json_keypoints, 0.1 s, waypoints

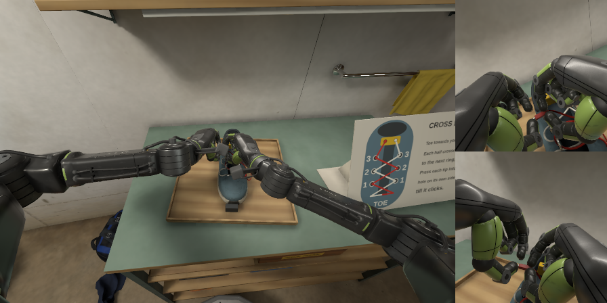R 539 18 141, 44 58 -69, 83 3 56, 0, tips 17 37 107, 20 53 108, 7 46 62, -10 44 55, -22 42 50. L 539 36 141, 31 -37 -88, -94 0 -33, 3, tips 17 -33 107, 18 -60 108, 6 -43 73, -10 -40 62, -22 -39 56. Base. Camera 104 1 575, 71 1 -71, 2 -100 0
{"right": {"points": [486.5, -51.6, 223.3, 530.9, 17.7, 135.3, 547.5, 18.4, 146.5], "thumb": [17.3, 37.0, 107.1], "index": [20.0, 53.2, 108.0], "middle": [6.7, 45.6, 61.8], "ring": [-10.1, 43.5, 55.3], "little": [-22.1, 42.1, 50.5]}, "left": {"points": [501.3, 80.5, 245.8, 527.7, 36.5, 136.7, 549.7, 36.5, 144.5], "thumb": [17.1, -33.2, 106.7], "index": [18.4, -59.9, 107.7], "middle": [6.0, -43.3, 72.8], "ring": [-9.8, -40.2, 62.0], "little": [-21.8, -39.3, 56.3]}, "base": [0.0, 0.0, 0.000]}

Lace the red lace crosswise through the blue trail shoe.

{"right": {"points": [486.6, -50.9, 224.1, 533.1, 15.7, 135.2, 549.4, 16.5, 146.6], "thumb": [19.2, 47.2, 100.6], "index": [21.1, 43.7, 102.5], "middle": [6.8, 45.6, 61.7], "ring": [-10.3, 43.8, 55.2], "little": [-21.5, 41.6, 51.1]}, "left": {"points": [505.9, 105.5, 238.5, 531.8, 46.6, 136.6, 553.1, 46.5, 144.6], "thumb": [18.1, -34.2, 106.7], "index": [17.9, -58.7, 107.3], "middle": [5.9, -43.6, 73.6], "ring": [-9.8, -40.2, 64.0], "little": [-20.9, -39.3, 57.4]}, "base": [-0.3, 0.0, 0.000]}
